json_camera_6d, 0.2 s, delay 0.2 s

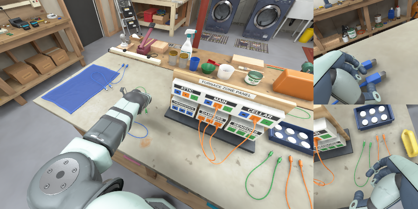R 500 150 309, -78 19 60, 63 26 73, 20, tips 13 17 91, 14 62 92, 5 37 62, -8 34 55. L -264 62 830, -51 34 79, 47 -66 59, 11, tips 14 -22 90, 14 -56 91, 5 -36 62, -8 -34 55. Base. Head 32 49. Camera 680, 0 -66 -75
{"right": {"position": [0.500, 0.150, 0.309], "rotation": [0.015, -0.947, 0.319, 0.630, 0.257, 0.733], "gripper": 0.020, "thumb": [0.013, 0.017, 0.091], "index": [0.014, 0.062, 0.092], "middle": [0.005, 0.037, 0.062], "ring": [-0.008, 0.034, 0.055]}, "left": {"position": [-0.264, 0.062, 0.830], "rotation": [-0.719, -0.671, -0.180, 0.467, -0.659, 0.590], "gripper": 0.011, "thumb": [0.014, -0.022, 0.090], "index": [0.014, -0.056, 0.091], "middle": [0.005, -0.036, 0.062], "ring": [-0.008, -0.034, 0.055]}, "base": [0.000, 0.000, 0.000], "head": [0.560, 0.850]}

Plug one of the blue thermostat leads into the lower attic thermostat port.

{"right": {"position": [0.500, 0.150, 0.309], "rotation": [0.015, -0.947, 0.320, 0.630, 0.258, 0.733], "gripper": 0.020, "thumb": [0.013, 0.017, 0.091], "index": [0.013, 0.062, 0.092], "middle": [0.006, 0.037, 0.062], "ring": [-0.008, 0.034, 0.056]}, "left": {"position": [-0.266, 0.068, 0.836], "rotation": [-0.719, -0.671, -0.179, 0.467, -0.658, 0.590], "gripper": 0.014, "thumb": [0.014, -0.022, 0.090], "index": [0.015, -0.058, 0.091], "middle": [0.005, -0.036, 0.062], "ring": [-0.008, -0.034, 0.056]}, "base": [0.000, 0.000, 0.000], "head": [0.557, 0.850]}
